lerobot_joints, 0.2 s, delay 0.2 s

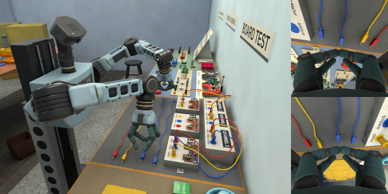R joints 127 40 -117 102 -75 98 -122, 462 -234 64, 1 -32 -95, 100 -7 3, 0, tips 19 -4 109, 19 8 109, -19 17 132, -19 -17 131. L joints 127 47 -118 101 -79 100 -126, 468 286 65, -1 32 -95, -99 -13 -3, 0, tips 19 4 109, 19 -8 109, -19 -17 131, -19 17 131. Torso joints 483. Base. Camera 612 -814 539, -21 88 -43, 97 22 -1
{"right_j1.pos": 126.8, "right_j2.pos": 40.3, "right_j3.pos": -116.7, "right_j4.pos": 102.4, "right_j5.pos": -75.1, "right_j6.pos": 98.3, "right_j7.pos": -121.6, "right_grip.pos": 0, "right_thumb_x.pos": 18.6, "right_thumb_y.pos": -4.2, "right_thumb_z.pos": 109.3, "right_index_x.pos": 18.6, "right_index_y.pos": 8.2, "right_index_z.pos": 109.1, "right_middle_x.pos": -18.6, "right_middle_y.pos": 16.8, "right_middle_z.pos": 131.5, "right_ring_x.pos": -18.6, "right_ring_y.pos": -17.0, "right_ring_z.pos": 131.1, "left_j1.pos": 126.6, "left_j2.pos": 47.2, "left_j3.pos": -117.7, "left_j4.pos": 101.0, "left_j5.pos": -78.7, "left_j6.pos": 100.5, "left_j7.pos": -125.6, "left_grip.pos": 0, "left_thumb_x.pos": 18.6, "left_thumb_y.pos": 4.3, "left_thumb_z.pos": 109.3, "left_index_x.pos": 18.6, "left_index_y.pos": -8.0, "left_index_z.pos": 109.2, "left_middle_x.pos": -18.6, "left_middle_y.pos": -17.0, "left_middle_z.pos": 130.7, "left_ring_x.pos": -18.6, "left_ring_y.pos": 17.1, "left_ring_z.pos": 130.7, "t1.pos": 482.9, "forward.pos": 0.0, "left.pos": 0.0, "turn_left.pos": 0.0}

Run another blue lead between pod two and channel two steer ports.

{"right_j1.pos": 126.4, "right_j2.pos": 39.3, "right_j3.pos": -116.8, "right_j4.pos": 102.2, "right_j5.pos": -75.6, "right_j6.pos": 99.8, "right_j7.pos": -125.4, "right_grip.pos": 0, "right_thumb_x.pos": 18.6, "right_thumb_y.pos": -3.1, "right_thumb_z.pos": 107.6, "right_index_x.pos": 18.6, "right_index_y.pos": 5.2, "right_index_z.pos": 107.3, "right_middle_x.pos": -18.6, "right_middle_y.pos": 16.7, "right_middle_z.pos": 131.6, "right_ring_x.pos": -18.6, "right_ring_y.pos": -16.9, "right_ring_z.pos": 131.1, "left_j1.pos": 126.3, "left_j2.pos": 46.2, "left_j3.pos": -118.1, "left_j4.pos": 100.9, "left_j5.pos": -79.4, "left_j6.pos": 101.9, "left_j7.pos": -129.2, "left_grip.pos": 0, "left_thumb_x.pos": 18.6, "left_thumb_y.pos": 3.2, "left_thumb_z.pos": 107.9, "left_index_x.pos": 18.6, "left_index_y.pos": -5.5, "left_index_z.pos": 107.7, "left_middle_x.pos": -18.6, "left_middle_y.pos": -17.7, "left_middle_z.pos": 130.6, "left_ring_x.pos": -18.6, "left_ring_y.pos": 17.8, "left_ring_z.pos": 130.5, "t1.pos": 482.9, "forward.pos": 0.1, "left.pos": -0.1, "turn_left.pos": 0.0}
